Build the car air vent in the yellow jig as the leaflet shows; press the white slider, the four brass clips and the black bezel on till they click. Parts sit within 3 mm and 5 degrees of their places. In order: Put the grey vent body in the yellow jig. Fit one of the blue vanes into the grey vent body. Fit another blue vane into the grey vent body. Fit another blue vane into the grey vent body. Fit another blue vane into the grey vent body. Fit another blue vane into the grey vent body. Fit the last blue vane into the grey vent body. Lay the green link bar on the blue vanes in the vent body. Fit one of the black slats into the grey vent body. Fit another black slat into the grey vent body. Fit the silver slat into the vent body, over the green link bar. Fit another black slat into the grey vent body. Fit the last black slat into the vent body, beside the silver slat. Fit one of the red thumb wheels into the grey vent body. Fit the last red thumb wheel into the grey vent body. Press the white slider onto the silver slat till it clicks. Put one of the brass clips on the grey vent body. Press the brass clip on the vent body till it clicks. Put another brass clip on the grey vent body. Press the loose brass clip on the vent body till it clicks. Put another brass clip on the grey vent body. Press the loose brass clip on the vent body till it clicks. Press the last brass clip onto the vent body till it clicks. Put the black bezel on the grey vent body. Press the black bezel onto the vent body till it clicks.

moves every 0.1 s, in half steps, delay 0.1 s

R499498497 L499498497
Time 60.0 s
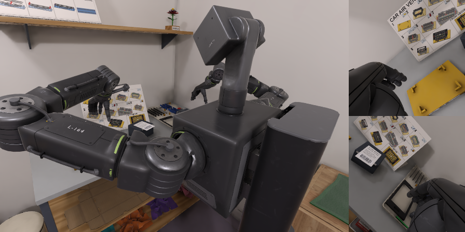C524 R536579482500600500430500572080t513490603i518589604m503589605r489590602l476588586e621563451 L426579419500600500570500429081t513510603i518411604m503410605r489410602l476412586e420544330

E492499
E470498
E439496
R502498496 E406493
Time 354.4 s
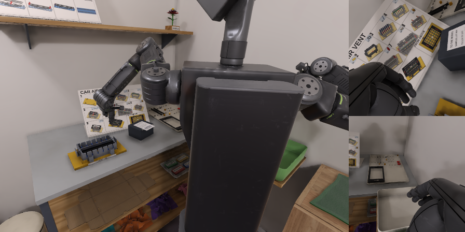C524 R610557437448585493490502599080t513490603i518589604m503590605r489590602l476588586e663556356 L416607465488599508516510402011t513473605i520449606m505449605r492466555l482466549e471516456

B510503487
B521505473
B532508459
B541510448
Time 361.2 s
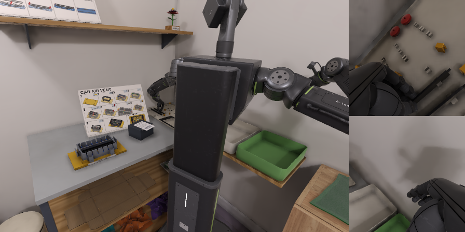C524 R641557449451585520540502592080t513490603i518589604m503590605r489590602l476588586e647556353 L472642597483598493425483437000t513467604i521455606m505455605r492466549l482467544e499559536

L499478497t501493498i498506498m500502499r499499499l500499499
L499460497t501495498l500499500
L501450498t500496499m500501500r500499501l500499501
L501452498i499504499l500500502
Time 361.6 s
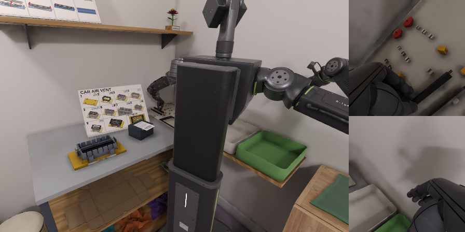C524 R640557449452585520540502592080t513490603i518589604m503590605r489590602l476588586e647556353 L472638597484598493425483437000t513467604i520456606m505454605r491465548l482466543e500557537

L501466498t501496499i499503499r500500502l500501502
Li500502499r500500502l500501502
Lt502497499r500500502
Lr500500502l500500502
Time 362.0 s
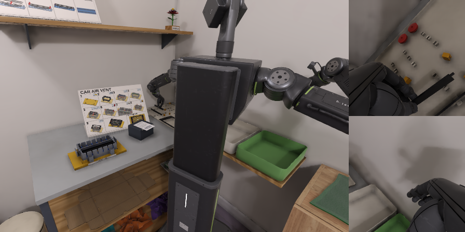C524 R641557449451585520540502592080t513490603i518589604m503590605r489590602l476588586e647556353 L472633597483598493425483437000t512468605i520456606m505454606r492465550l482466546e503553538

Lt501497499
hold
Lm500501499r500500501
L501496496
L513482494
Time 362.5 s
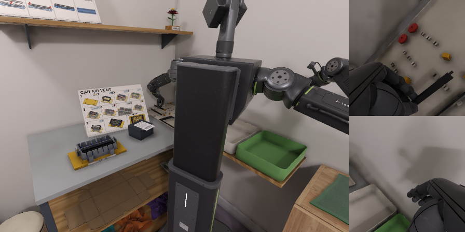C524 R641557449451585520540502592080t513490603i518589604m503590605r489590602l476588586e647556353 L472633597483598493424483437000t513468605i521456606m505454605r492465552l482466547e503553538

L527466488500498500500
L542456480505490497500e567444507
L552454475508480496500
L562458472510472495500
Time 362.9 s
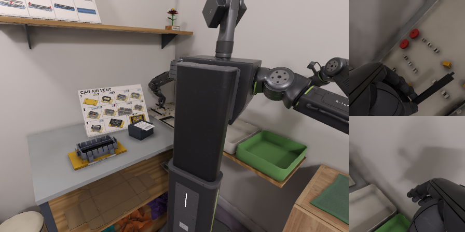C524 R640557449452585520540502592080t513490603i518589604m503590605r489590602l476588586e647556353 L476629596484598493426483435000t513468604i521456606m505454605r492465552l482466547e509548539

L567460469511464493500
L570460466513460494500
L572460466513458492500e588432476
L572462465513458492500e583434470
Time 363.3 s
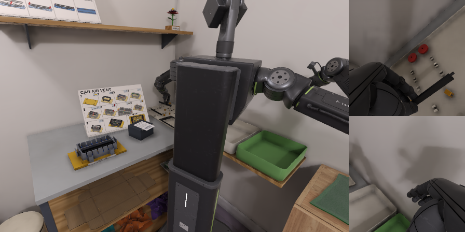C524 R641557449452585519540502592080t513490603i518589604m503590605r489590602l476588586e647556353 L487622591488599498439491421000t513468604i521456606m505454605r492465552l482466547e525537538

L572462465513460492500
L572462465513460492500
L572462466513460492500e578450454
L572464466513458492500e567436450
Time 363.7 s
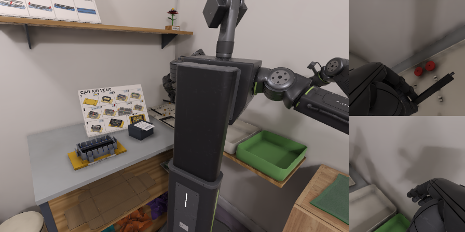C524 R641557449451585519540502592080t513490603i518589604m503590605r489590602l476588586e647556353 L500616586493600504459501409000t513468604i521456606m505454605r492465552l482466547e539527532

L567464467513460494500e549430453
L558470470511466493500e532434460
L543476476508474494500e521448469
L526486485503484497500e511466480
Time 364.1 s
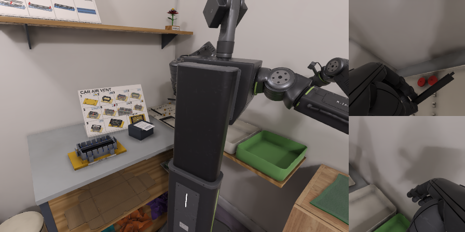C524 R641557449451585520540502592080t513490603i518589604m503590605r489590602l476588586e647556353 L512610581495599511482510402000t513468604i521456606m505454605r492465552l482466547e549516524

L511492493501492498500e503482490
L503498497e499492497
hold
hold
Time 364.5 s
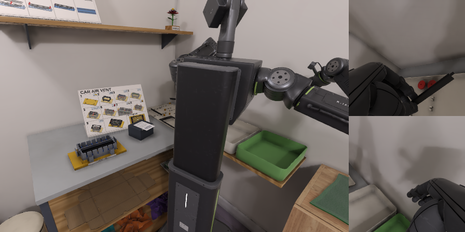C524 R641557449451585520540502592080t513490603i518589604m503590605r489590602l476588586e647556353 L515608579496599513489512401000t513468604i521456606m505454605r492465552l482466547e550512522

hold
hold
hold
L497500501
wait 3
B499500501
